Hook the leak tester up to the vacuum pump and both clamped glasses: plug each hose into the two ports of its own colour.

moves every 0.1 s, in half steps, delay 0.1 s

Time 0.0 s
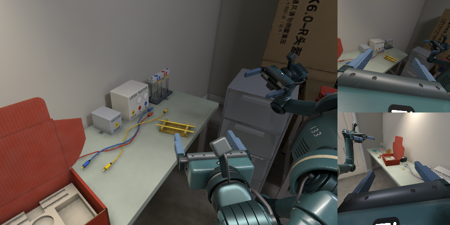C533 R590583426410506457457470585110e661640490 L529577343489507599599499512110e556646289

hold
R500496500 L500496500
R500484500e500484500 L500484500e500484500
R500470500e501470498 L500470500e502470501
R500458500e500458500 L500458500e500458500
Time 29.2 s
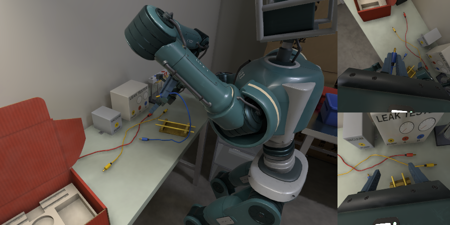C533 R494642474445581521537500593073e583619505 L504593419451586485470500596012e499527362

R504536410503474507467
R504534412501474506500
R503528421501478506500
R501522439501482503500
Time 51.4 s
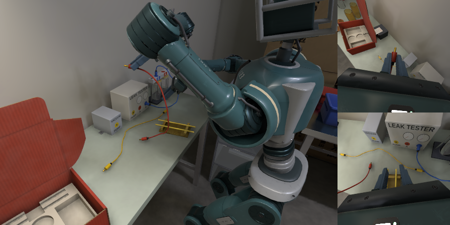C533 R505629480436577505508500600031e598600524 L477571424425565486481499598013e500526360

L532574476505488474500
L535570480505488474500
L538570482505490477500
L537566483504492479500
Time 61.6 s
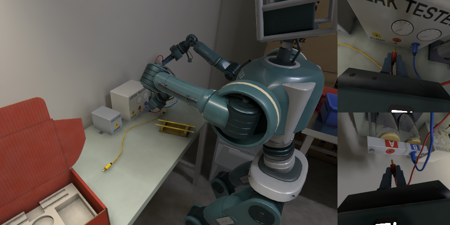C533 R503617564423564499501501400013e600611521 L480658496444577532550500587013e498576416

R502530501 L476504515
R502524501 L481502511
R500520500 L485500509
R500514500498500499500 L488500507
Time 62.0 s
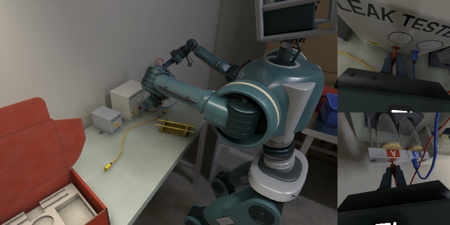C533 R503622564423564498501499400013e600612520 L475658499445577532550500586013e499578417

L491500506502502501500
hold
hold
R499522502499500494500 L483500508
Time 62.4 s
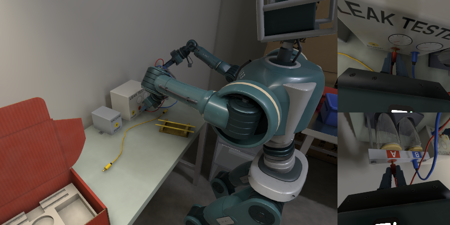C533 R503622564422563498501499400013e601613520 L475658499445577532551500586013e499578417

R499534502498500492500 L474500511502500504500
R499544502497500491500 L467500514504498505500
R499550502498500489500 L462500514503498507500
R498560503497500486500 L453500517505498508500
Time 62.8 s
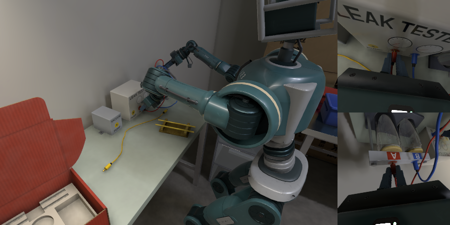C533 R503624564423564498501499400013e600612520 L474658499445577532551500586013e499579417

R498568503495500485500 L448500519
R498568503 L449500520
R499564502 L457500515
R499546502498500489500 L469500511503498507500
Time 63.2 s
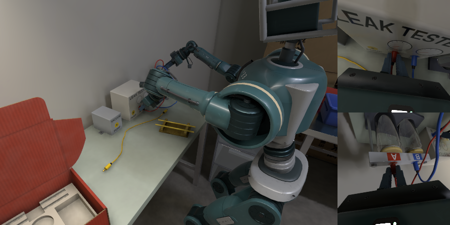C533 R503625564423564498501498400013e599612520 L473658500445577532550500586013e500581418

R500526500500500493500 L481500507502500504500
R500510500499500497500 L493500503501500503500
R500496500500500500500 L503500499500502500500
R498494499 L503500499
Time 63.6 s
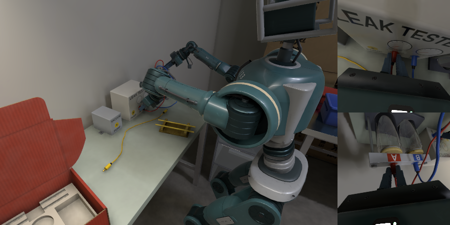C533 R503625564423564498501499400013e601613520 L473658500445577532550500586013e499580417

hold
L503500499
hold
R500496500 L503500499
R500508500498500499500 L493500503501500503500
